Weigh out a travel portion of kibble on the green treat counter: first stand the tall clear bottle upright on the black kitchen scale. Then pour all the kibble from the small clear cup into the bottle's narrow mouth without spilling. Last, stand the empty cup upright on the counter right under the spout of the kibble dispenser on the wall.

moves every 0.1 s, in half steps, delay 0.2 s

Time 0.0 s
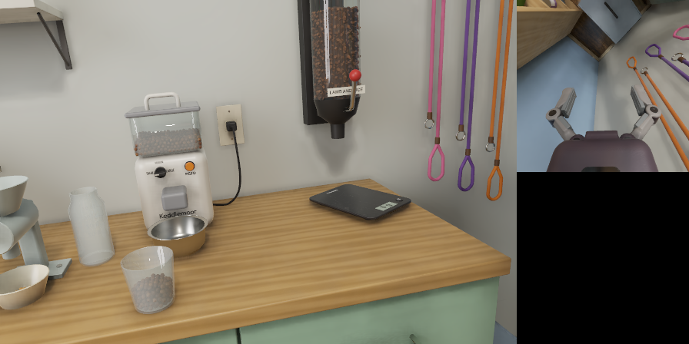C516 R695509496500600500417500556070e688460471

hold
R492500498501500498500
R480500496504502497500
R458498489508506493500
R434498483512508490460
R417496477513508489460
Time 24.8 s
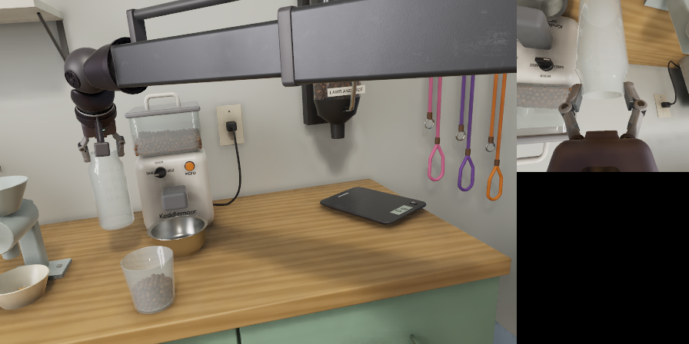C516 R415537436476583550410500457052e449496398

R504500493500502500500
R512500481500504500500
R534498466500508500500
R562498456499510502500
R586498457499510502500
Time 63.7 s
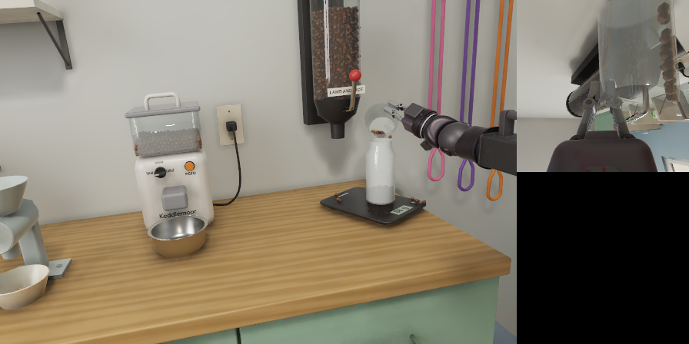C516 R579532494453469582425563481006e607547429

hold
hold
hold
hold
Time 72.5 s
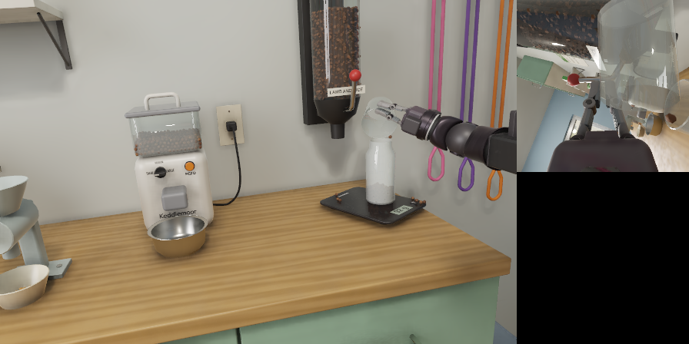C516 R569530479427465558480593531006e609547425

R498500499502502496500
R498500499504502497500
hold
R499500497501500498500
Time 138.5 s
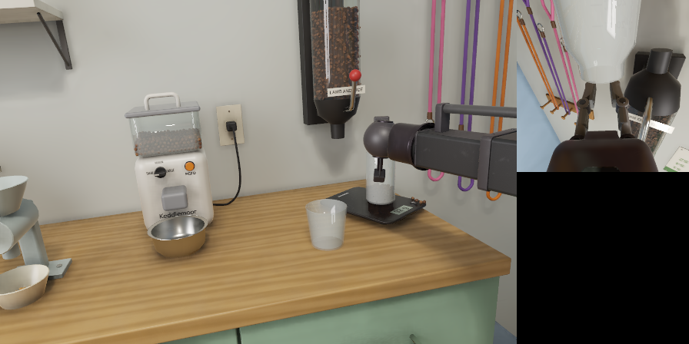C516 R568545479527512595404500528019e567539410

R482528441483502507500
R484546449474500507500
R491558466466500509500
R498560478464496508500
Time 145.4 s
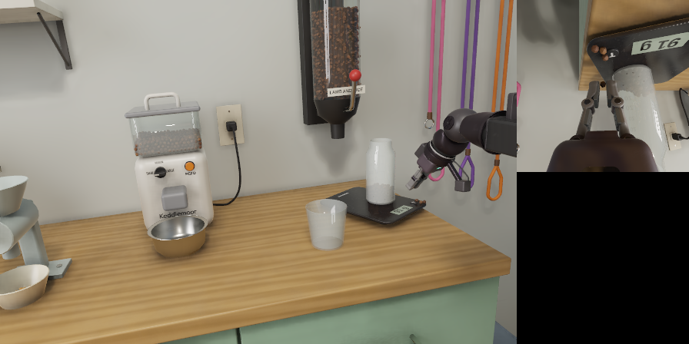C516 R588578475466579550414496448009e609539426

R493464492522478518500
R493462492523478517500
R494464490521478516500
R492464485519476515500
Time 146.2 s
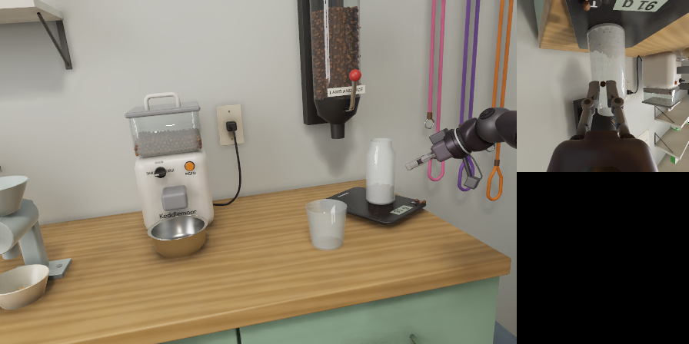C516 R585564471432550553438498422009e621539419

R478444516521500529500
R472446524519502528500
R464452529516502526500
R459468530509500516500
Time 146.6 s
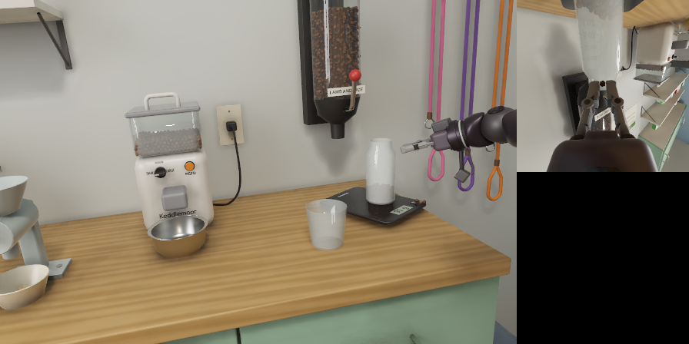C516 R581553472422527556442501419009e622539419

R460484529505500507500
R470492523503500504500
R482496513
R493498505
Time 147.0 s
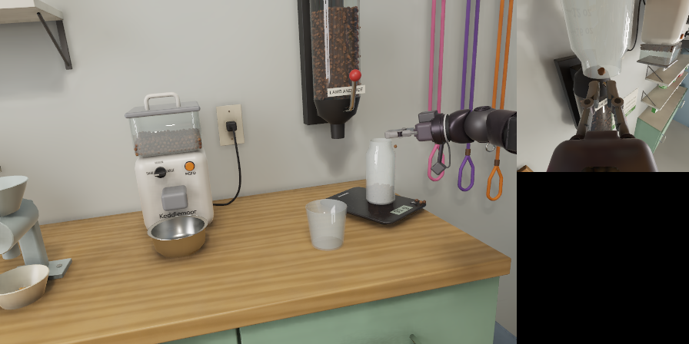C516 R573546478420513558441500419009e616539424

R497498501500500500509
hold
hold
hold
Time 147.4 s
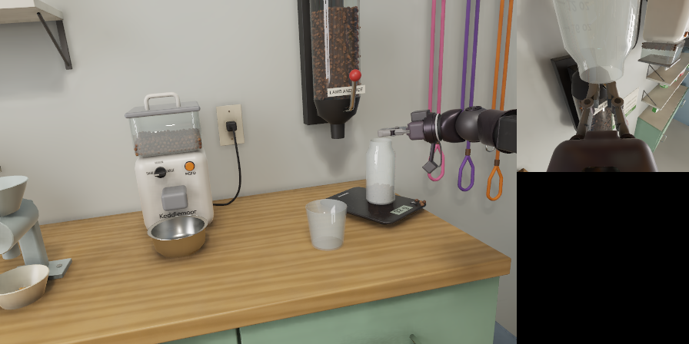C516 R571545480420512558441500419012e614539426

R500500500500500500500
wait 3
R514498491501500503500
R528498481
R544512469496502495500
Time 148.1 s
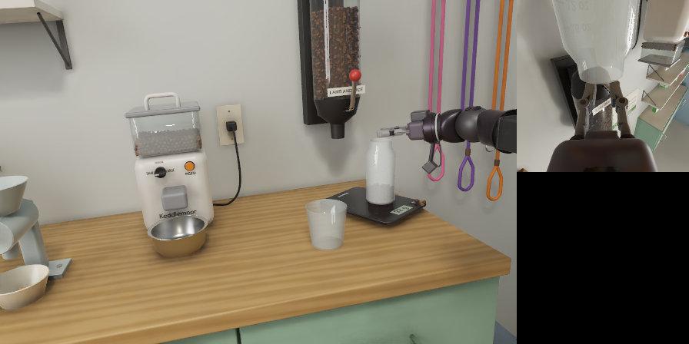C516 R571545480420512558441500419018e614539426

R551528464490502485500
R544544469483502477500
R529556479479500471500
R520562488478496468500
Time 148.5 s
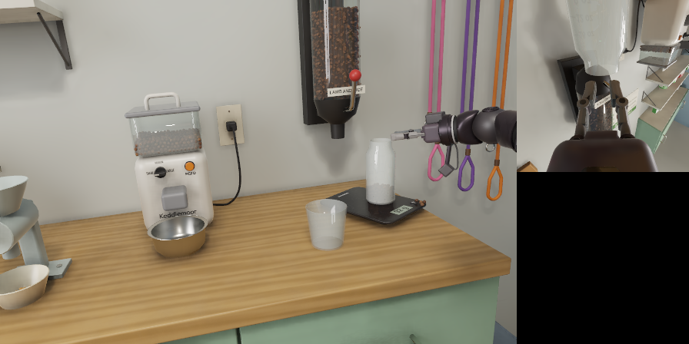C516 R579548474421517559440500420018e620540420

R519560490480492469500
R521556491482486470500
R523550492484480471500
R522544496487476473500
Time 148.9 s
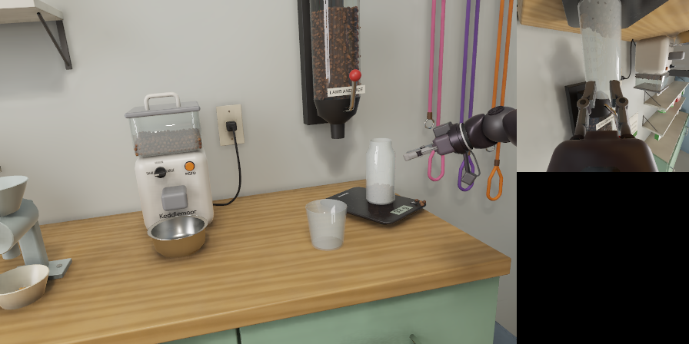C516 R584560470426542552443500418018e623539419

R522538498489472474500
R522534498490470477500
R522530500490470477500
R521530502492470477500
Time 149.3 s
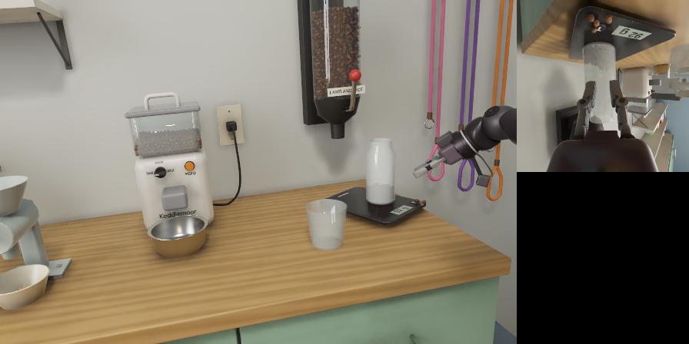C516 R590570469429563532460502408018e626539429

R520530504492472477500
R513530505492478476500
R507528504493486471500
R499526502494494472500
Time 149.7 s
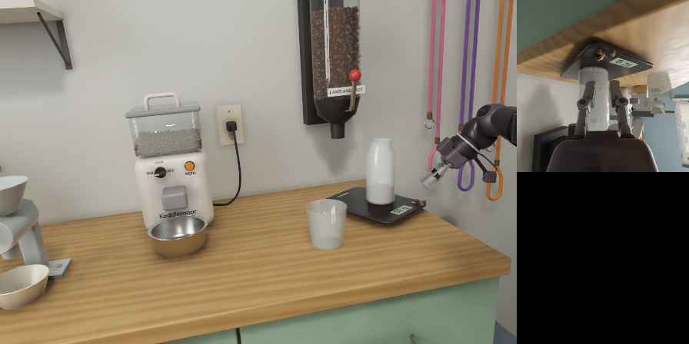C516 R594576469435574515479501402018e627540436

R495524502495500475500
R493520501498502478500
R494516499499502481500
R494512499498500483500
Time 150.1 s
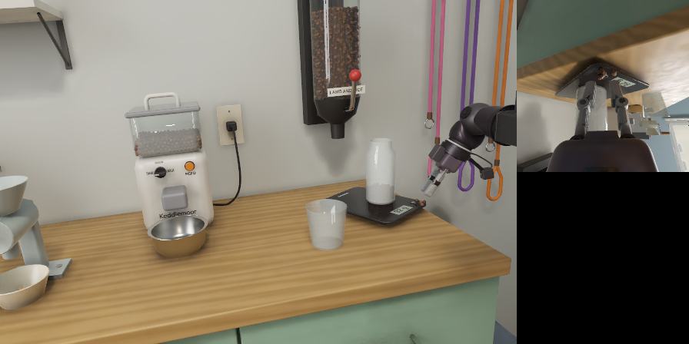C516 R594581470450586507485499401018e621539441

R496510500498500483500
R499508502499500486500
R499506502498500490500
R499504502498500495500
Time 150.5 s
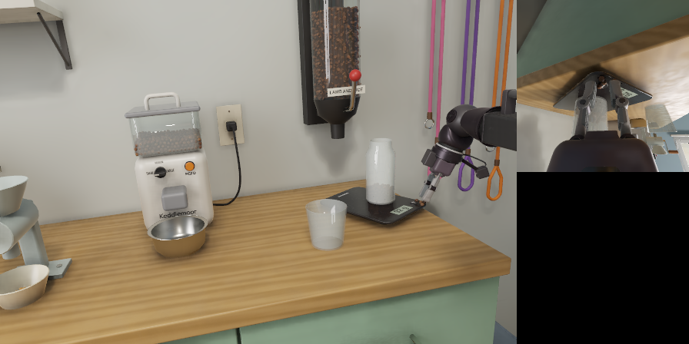C516 R593585470463593506484500401018e614539441

R497502501499500497500
R500502500499500497500
hold
hold
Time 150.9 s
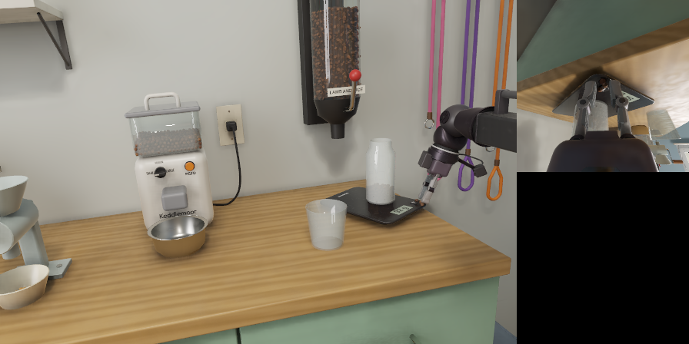C516 R592585470467594505484500401018e612539442

R500500500
hold
hold
hold
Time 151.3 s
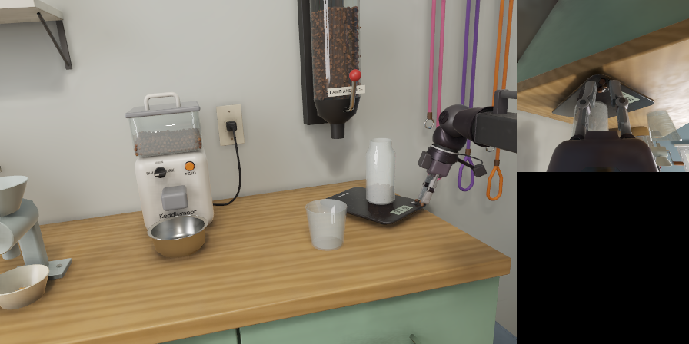C516 R593585470468594505484500401018e612539442

hold
hold
R500500500502498501500
R502500501501494503500
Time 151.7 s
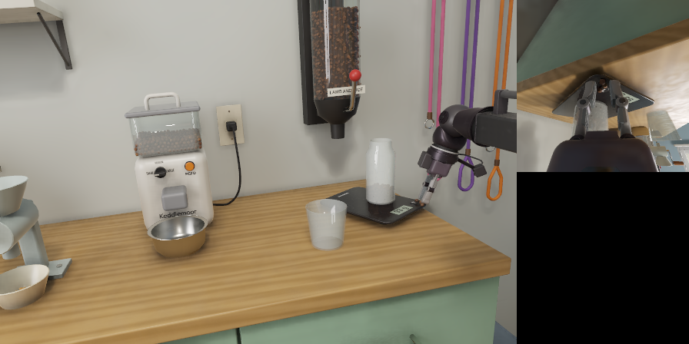C516 R592585470468594505484500401018e612539442

R502498501500490504500
R504498502500486504500
R502496501501484503500
R500496500501482503500
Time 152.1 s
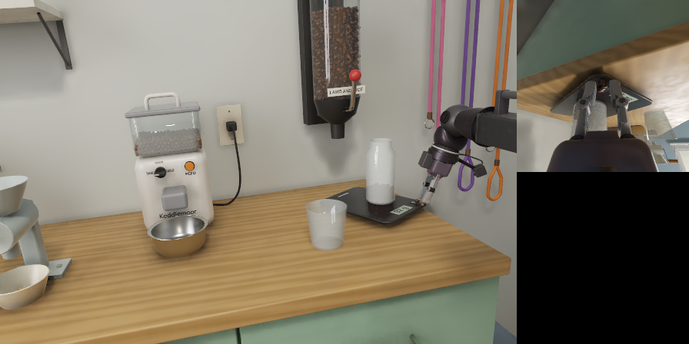C516 R593585470466594504488500401018e613540443

R500498500501482503500
R500500500499482502500
R500500500500482500500
R500502500501482498500
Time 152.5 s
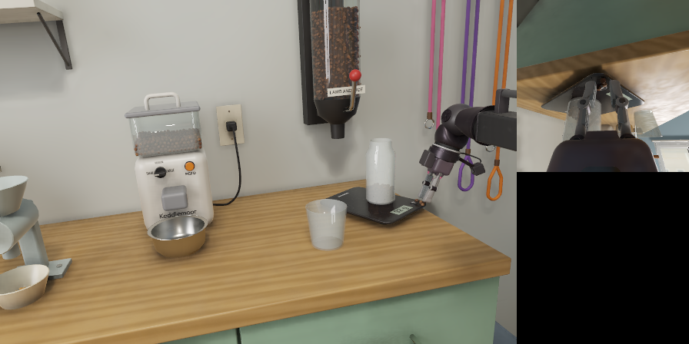C516 R593585470463593500503501400018e614539445

R500504500501484494500
R500506500500488491500
R499506502500494491500
R499504502502498492500
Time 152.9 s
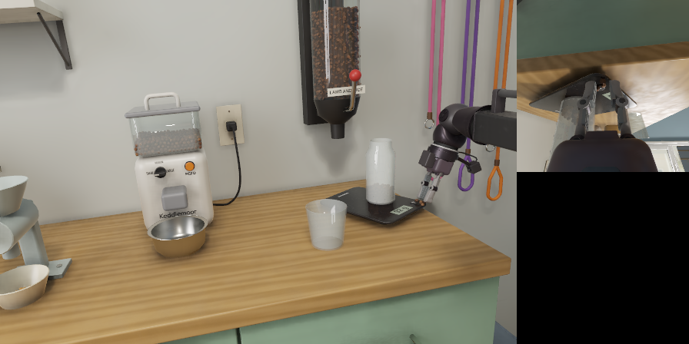C516 R593585470465594496514501401018e613539447

R498504499501498494500
hold
R500500500501500498500
hold
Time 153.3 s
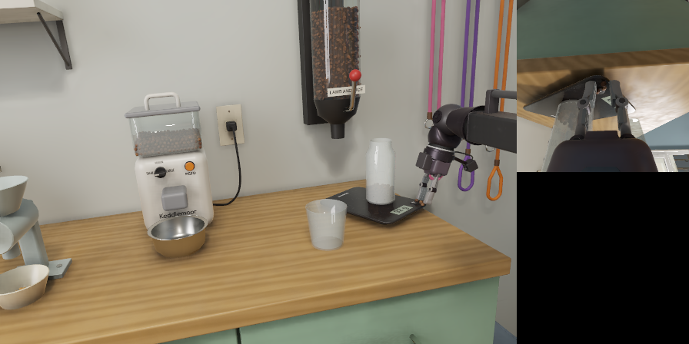C516 R593586470471596495517500402018e610539447

hold
hold
R500502500499502497500
R500502500500504496500
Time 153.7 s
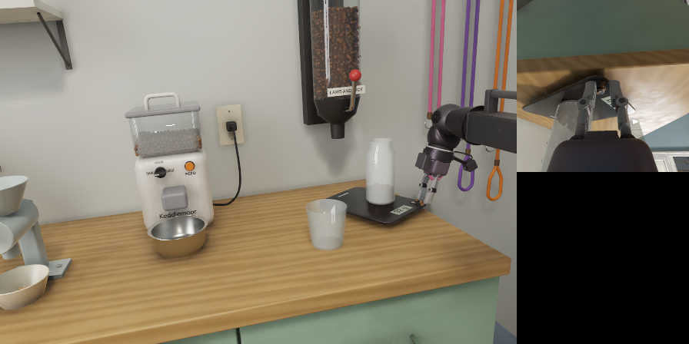C516 R593586470472596495517500402018e610539447

hold
hold
hold
R500500500500500500491
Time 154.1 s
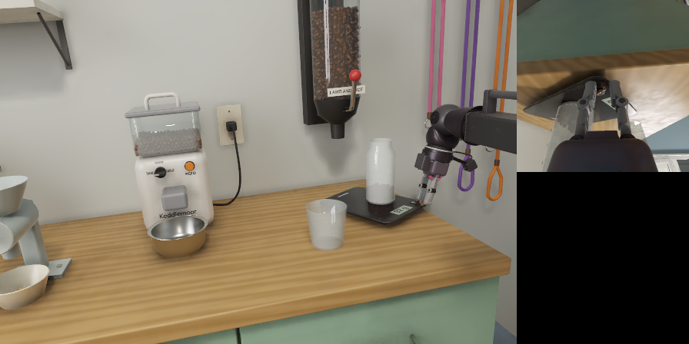C516 R593586470474596496516500401018e609539447

hold
hold
hold
hold
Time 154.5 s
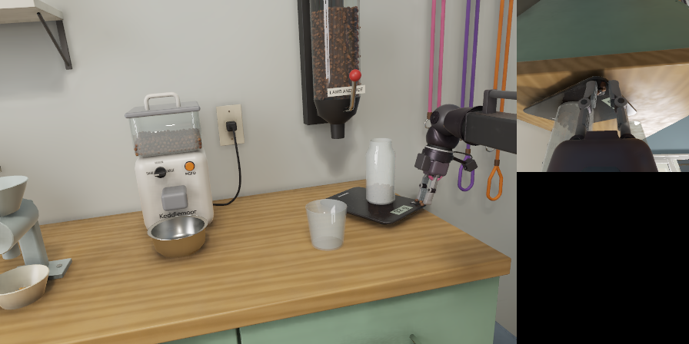C516 R593586470474596496516500401012e609539447

hold
hold
hold
R500500500499500502500
R500498500498500504500
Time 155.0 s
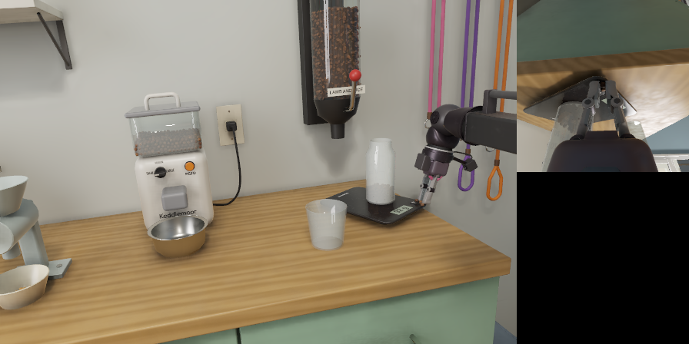C516 R593586470474596496516500401008e609539447

R500496500499500506500
R500494500499500511500
R500492500498500512500
R502492501497500514500
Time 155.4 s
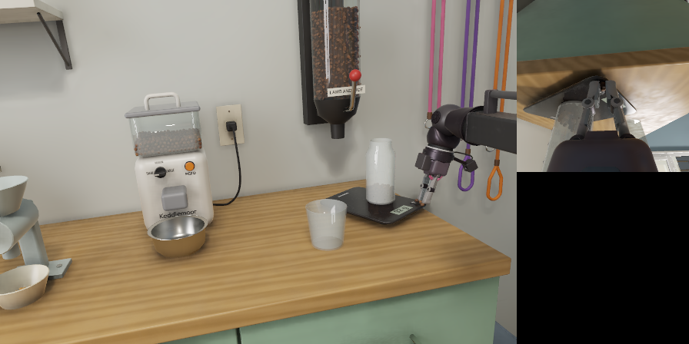C516 R592586470470595495516500401008e611539447

R502492501497500514500
R500492500497500514500
R500490500498500512500
R502492501499500511500
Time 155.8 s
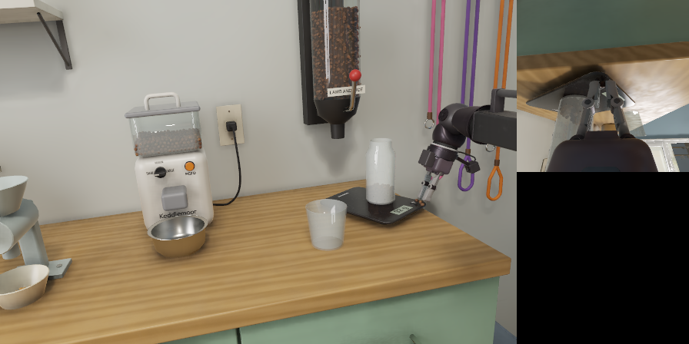C516 R593584470461592494516500401008e615539448

R503494499499500506500
hold
hold
hold
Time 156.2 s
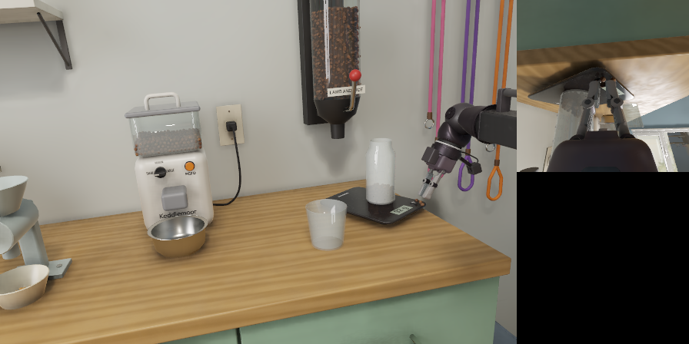C516 R593583470455589493516500401008e617539448

hold
hold
R496498500500504504500
R491494500502508510500
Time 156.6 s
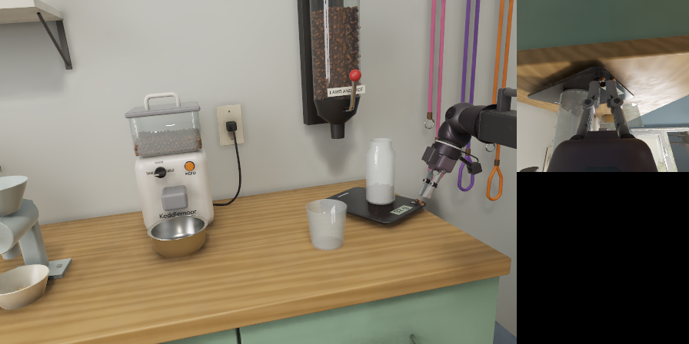C516 R593583470455589493516500401008e617539448

R488488498503514515500
R483482498503520520500
R482476500503524524500
R483474502505526525500
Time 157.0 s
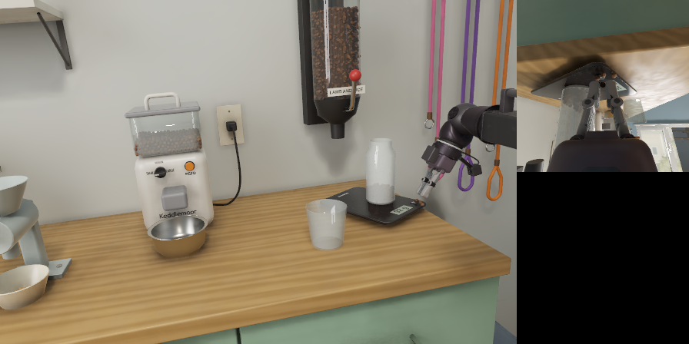C516 R591581470448585498508502400008e619539445

R486472504505526525500
R489468503504524527500
R491466504504524527500
R492466507504524527500
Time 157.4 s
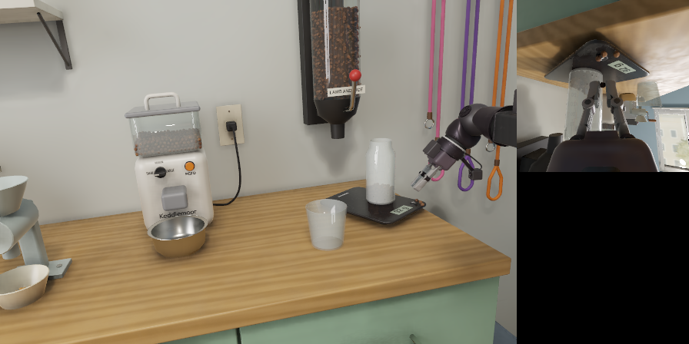C516 R588576470435576510491505401008e621539440

R494464508505524525500
R496464507505526525500
R500464504505526525500
R501466503505526525500
